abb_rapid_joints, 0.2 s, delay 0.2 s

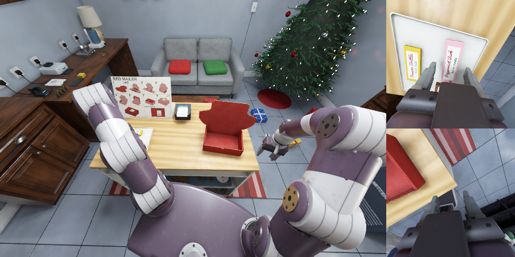R joints 5 25 9 110 0 35 -1, 433 -220 929, 0 0 -100, -6 -100 0, 60. L joints 57 33 19 95 0 33 -124, 282 534 869, 0 0 -100, -92 -39 0, 70. Torso joints 674. Base. Head 20 52. Camera 13 28 1543, 58 22 -78, 35 -94 0
T_ROB_R: MoveAbsJ [4.9,25.1,9.3,109.9,-0.1,35.4,-1.4], vmax, fine, tool0;
T_ROB_R: g_MoveTo 59.7;
T_ROB_L: MoveAbsJ [57.3,32.6,19.1,95.3,-0.3,32.7,-124.4], vmax, fine, tool0;
T_ROB_L: g_MoveTo 69.6;
Set_torso [673.9];
Set_base [0.0,0.0,0.0];
Set_head [20.5,51.6];

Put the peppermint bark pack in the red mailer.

T_ROB_R: MoveAbsJ [4.8,25.1,9.3,109.9,-0.1,35.4,-1.3], vmax, fine, tool0;
T_ROB_L: MoveAbsJ [58.1,34.3,19.5,94.3,-0.3,31.7,-125.0], vmax, fine, tool0;
Set_base [0.0,0.1,0.0];
